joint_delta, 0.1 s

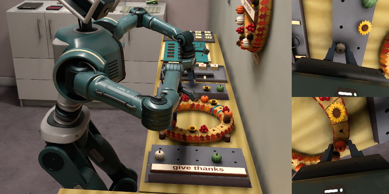R joints 83 36 -87 122 -95 92 -80, 351 -98 55, 0 0 -100, -25 -97 0, 46. L joints 103 72 -111 115 -97 71 -146, 438 327 51, 21 -3 -98, -17 -99 0, 31. Torso joints 357. Base. Camera 359 -1385 769, -7 90 -43, 100 8 0

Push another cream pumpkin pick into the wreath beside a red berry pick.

R514500513502520512502500 L510502509502511515497469 B500500500
